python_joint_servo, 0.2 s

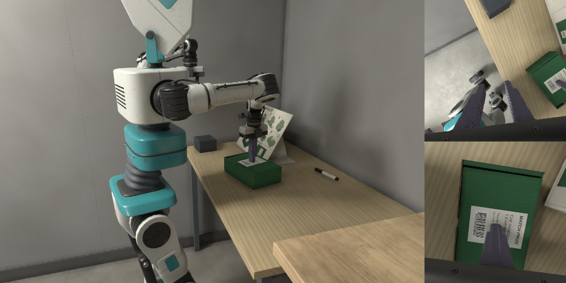R joints 95 5 -115 73 104 -66 -27, 498 5 869, 0 5 -100, 100 2 0, 0. L joints 130 63 -97 127 -59 102 -54, 309 250 1129, 0 0 -100, 87 -50 0, 40. Torso joints 391. Base. Camera -234 -1009 1342, 44 85 -29, 89 -46 -2
right.servo_j([1.656, 0.094, -2.005, 1.280, 1.808, -1.146, -0.469])
right.gripper.move(0.000)
left.servo_j([2.267, 1.103, -1.698, 2.209, -1.022, 1.775, -0.948])
left.gripper.move(0.040)
torso.move(0.391)
base.move(0.000, 0.000, 0.000)

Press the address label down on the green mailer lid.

right.servo_j([1.650, 0.093, -2.005, 1.273, 1.809, -1.146, -0.476])
left.servo_j([2.272, 1.101, -1.709, 2.207, -1.024, 1.771, -0.951])
